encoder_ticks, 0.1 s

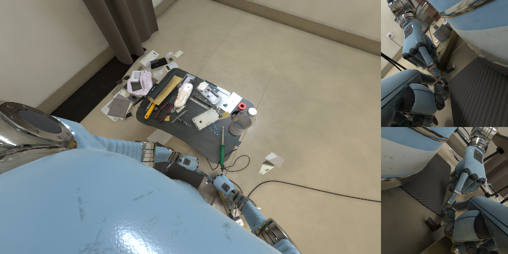R joints 39 19 -54 16 -20 42 12, 337 -126 21, 9 -9 -99, 21 97 -7, 0, tips 34 119 86, 32 167 127, 6 62 69, -9 58 62, -21 58 56. L joints 40 11 -49 16 -29 36 11, 344 48 20, 13 7 -99, -14 99 5, 0, tips 34 -119 86, 31 -167 127, 6 -62 69, -9 -58 63, -21 -58 57. Torso joints 14. Camera 277 29 925, 31 19 -93, 52 -86 0
2489,2259,1428,2234,1815,2520,2182,0,34,119,86,32,167,127,6,62,69,-9,58,62,-21,58,56,2508,2176,1486,2231,1714,2463,2170,0,34,-119,86,31,-167,127,6,-62,69,-9,-58,63,-21,-58,57,14

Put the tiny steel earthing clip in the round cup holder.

2488,2259,1428,2238,1814,2517,2183,0,34,119,86,32,167,127,6,62,68,-10,58,63,-20,58,56,2509,2173,1486,2228,1715,2462,2168,0,34,-118,85,31,-167,127,6,-62,68,-9,-59,62,-21,-58,57,14
